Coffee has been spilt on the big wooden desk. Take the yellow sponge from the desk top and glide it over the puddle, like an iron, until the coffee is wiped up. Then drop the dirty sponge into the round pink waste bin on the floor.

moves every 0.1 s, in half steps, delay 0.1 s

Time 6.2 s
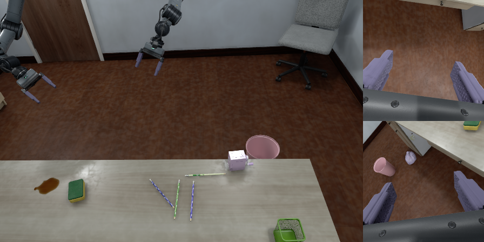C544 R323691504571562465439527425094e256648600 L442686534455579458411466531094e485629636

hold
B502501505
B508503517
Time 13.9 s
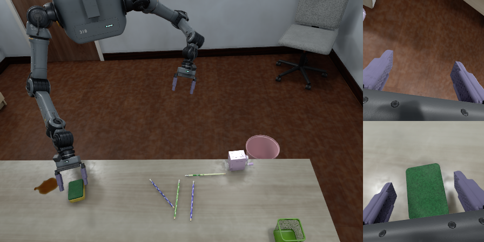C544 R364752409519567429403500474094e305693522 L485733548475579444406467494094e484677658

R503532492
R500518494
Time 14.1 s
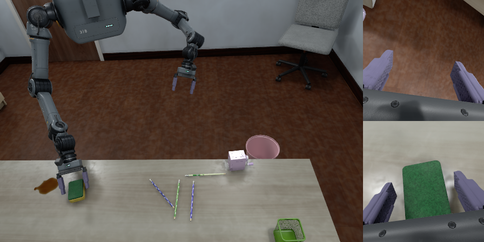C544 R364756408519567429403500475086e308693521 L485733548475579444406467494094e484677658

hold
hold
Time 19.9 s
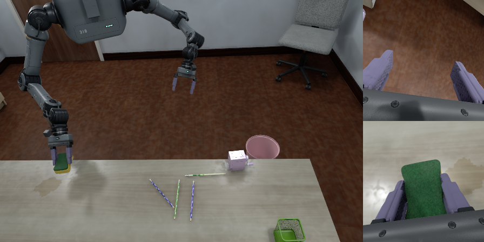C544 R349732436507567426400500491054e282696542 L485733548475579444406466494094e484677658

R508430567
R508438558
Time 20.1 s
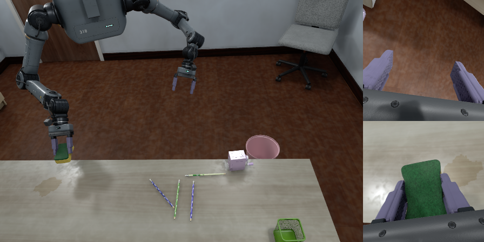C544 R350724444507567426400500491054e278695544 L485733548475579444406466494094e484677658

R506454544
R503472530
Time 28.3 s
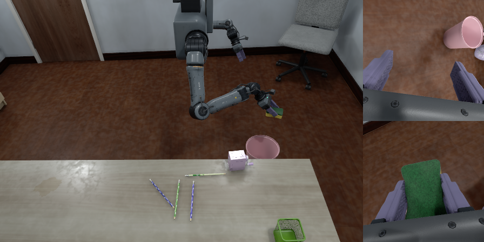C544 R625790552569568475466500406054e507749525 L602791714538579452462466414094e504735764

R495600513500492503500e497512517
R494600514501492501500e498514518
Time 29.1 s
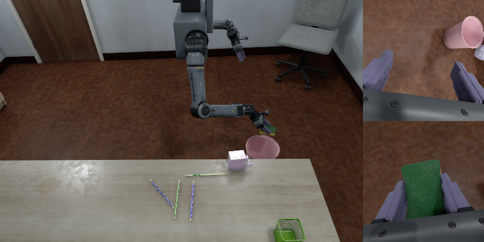C544 R623834557569571484477500403054e510757536 L602791714538579452462467414094e504735765

R493598512500492503500e523518539
R494598511501492501500
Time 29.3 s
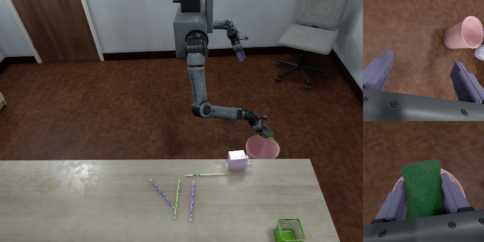C544 R622845559568571486480499402054e513759540 L602791714538579452462467414094e504735765

R494598511501492501500
R495590510500494503500
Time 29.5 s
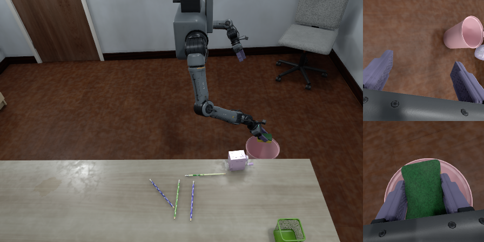C544 R622856560569572489483500401054e517761545 L602791714538579452462467414094e504735765

R494580508500494503500
R494560505
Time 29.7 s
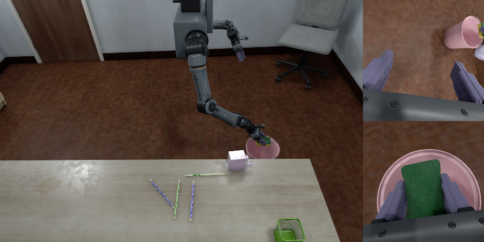C544 R621865561568572490486500401054e522762551 L602791714538579452462467414094e504735765

R494538503500498503500
R497518503
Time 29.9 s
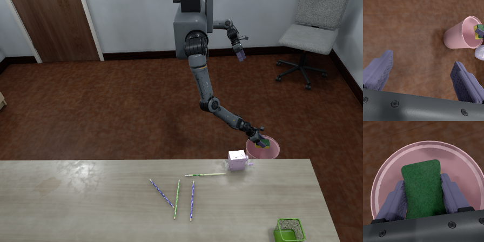C544 R621870562568573491487500401054e524762555 L602791714538579452462467414094e504735765

hold
hold
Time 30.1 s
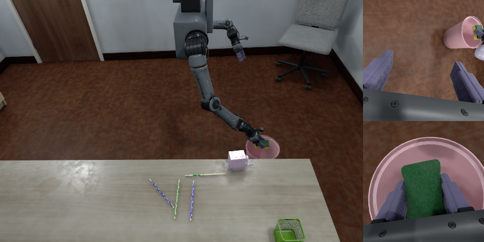C544 R621870562568573491487500401054e525762555 L602791714538579452462467414094e504735765

R500500497
R499500499500500500540
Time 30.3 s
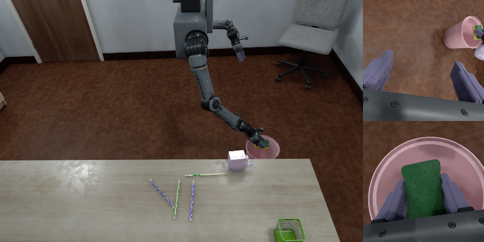C544 R621870562567573491487500401054e525762555 L602791714538579452462466414094e504735765

R500500500
hold
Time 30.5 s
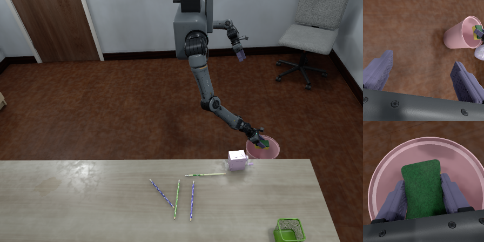C544 R621870562568573491487500401054e525762555 L602791714538579452462466414094e504735765

hold
hold
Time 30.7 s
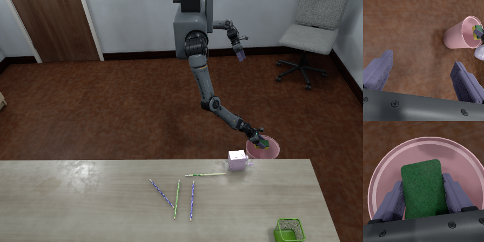C544 R621870562568573491487500401075e525762555 L602791714538579452462466414094e504735765

hold
hold
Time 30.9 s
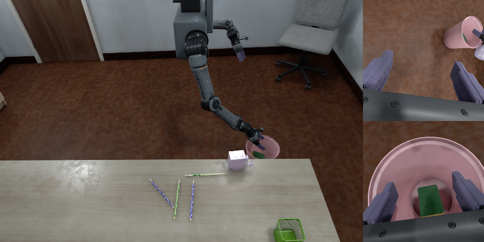C544 R621870562568573491487500401094e525762555 L602791714538579452462466414094e504735765

hold
R499498499
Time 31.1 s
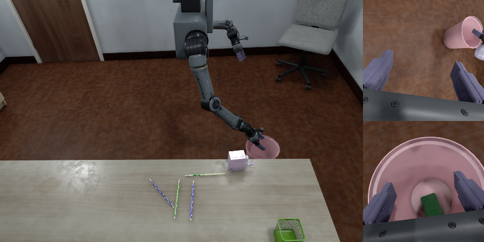C544 R621870562568573491487500401094e525762555 L602791714538579452462466414094e504735765

R490484501
R480464502
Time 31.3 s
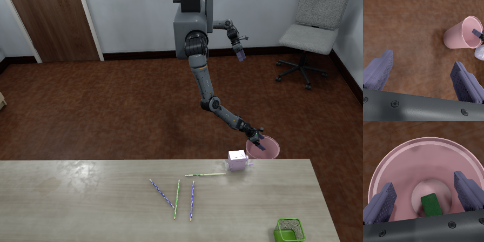C544 R620869562568573491487500401094e523762553 L602791714538579452462467414094e504735765

R465444503
R456428503e424486439
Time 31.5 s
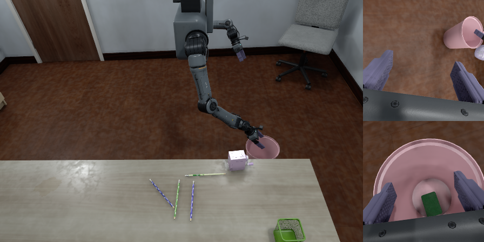C544 R617863562567573491487500401094e516761547 L602791714538579452462466414094e504735765

R455426504
R462434506
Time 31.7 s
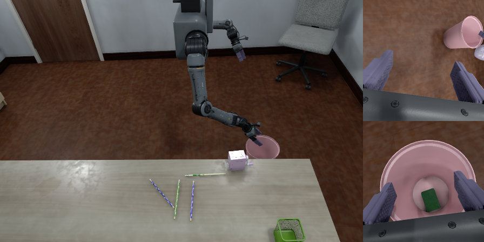C544 R611854563567573491487500401094e508759541 L602791714538579452462466414094e504735765

R474452505
R486468502
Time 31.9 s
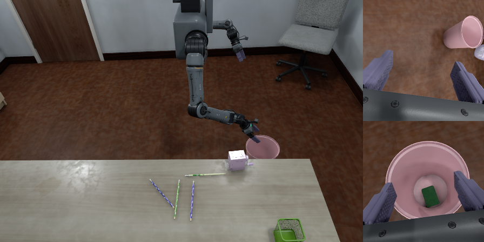C544 R608849563567573491487500401094e504757537 L602791714538579452462466414094e504735765

R494484503
hold
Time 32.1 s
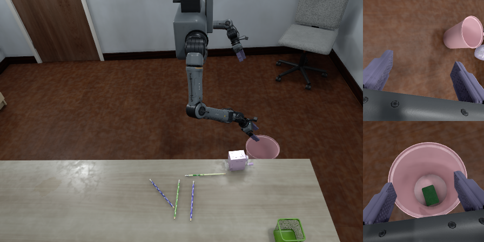C544 R607847564567573491487500401094e503757536 L602791714538579452462466414094e504735765

R500500500
hold
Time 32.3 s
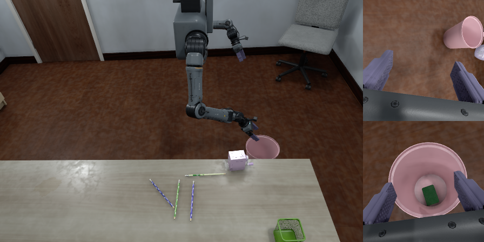C544 R607847564567573491487500401094e503757536 L602791714538579452462466414094e504735765

hold
hold
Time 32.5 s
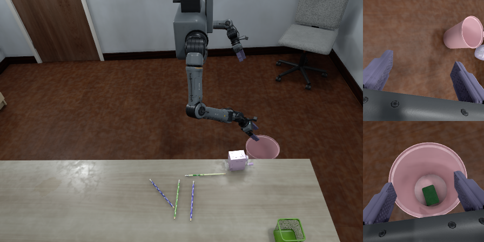C544 R607847564568573491487500401094e503757536 L602791714538579452462466414094e504735765

hold
hold
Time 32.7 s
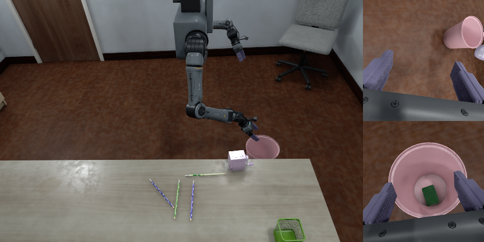C544 R607847563568573491487500401094e503757535 L602791714538579452462466414094e504735765

hold
hold
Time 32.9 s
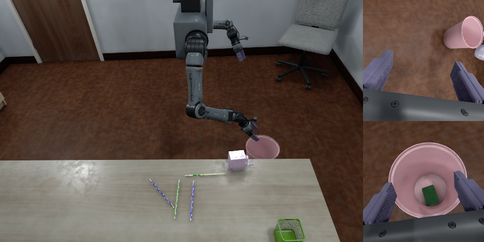C544 R607847564568573491487500401094e503757536 L602791714538579452462466414094e504735765

hold
hold
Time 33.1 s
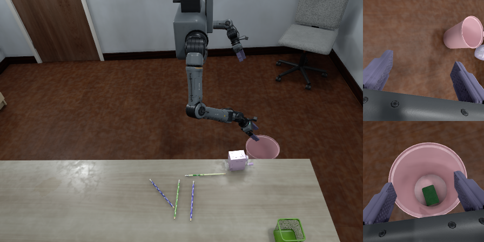C544 R607847563568573491487500401094e503757536 L602791714538579452462466414094e504735765

hold
hold
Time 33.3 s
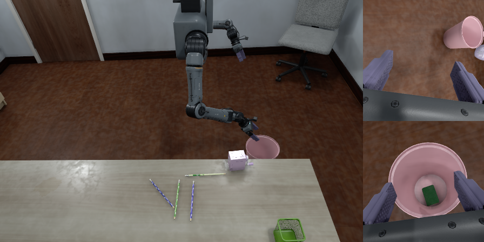C544 R607847563568573491487500401094e503757536 L602791714538579452462466414094e504735765

hold
hold
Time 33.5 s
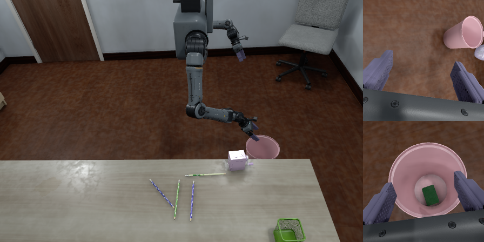C544 R607847564568573491487500401094e503757536 L602791714538579452462466414094e504735765

done
